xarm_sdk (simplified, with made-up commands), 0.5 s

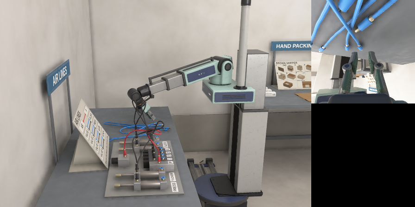R 545 130 877, -51 -31 -80, 52 -85 0, 25. Base. Camera 632 2211 1591, -5 -96 -28, -100 6 -1
arm.set_servo_cartesian([545.4, 130.2, 876.7, -179.9, 36.6, 31.5])
arm.set_gripper_position(223)
base.move(0.0, 0.0, 0.0)

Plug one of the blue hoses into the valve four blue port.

arm.set_servo_cartesian([517.9, 122.5, 847.1, -180.0, 38.4, 38.6])
arm.set_gripper_position(179)
base.move(0.0, -0.1, 0.0)
